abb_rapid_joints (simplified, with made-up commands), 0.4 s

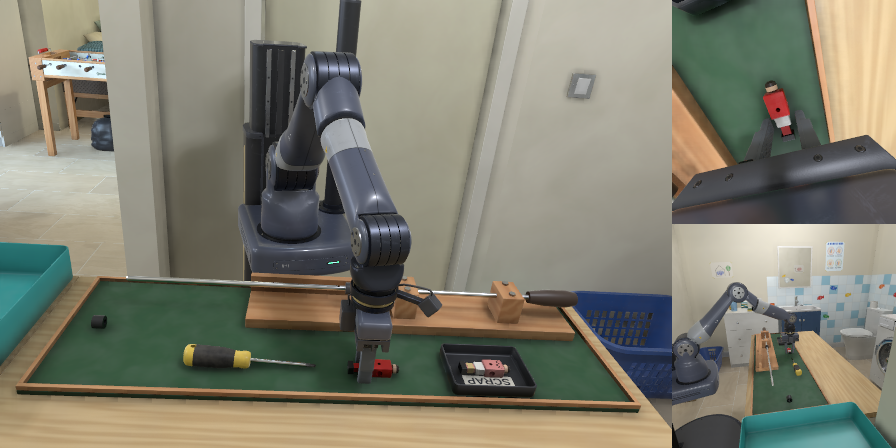R joints 0 52 62 0 67 -76, 623 -3 801, -1 0 -100, 97 -25 -1, 34. Torso joints 386. Base. Camera 1200 -271 1332, -86 30 -42, 29 95 8
MoveAbsJ [0.4,52.3,61.5,0.0,66.9,-75.7], v10, fine, tool0;
g_MoveTo 33.7;
Set_torso [386.5];
Set_base [0.0,0.0,0.0];

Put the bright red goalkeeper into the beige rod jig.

MoveAbsJ [0.6,52.0,61.9,0.4,66.4,-75.9], v10, fine, tool0;
g_MoveTo 0.0;
Set_base [-0.1,-0.1,0.0];
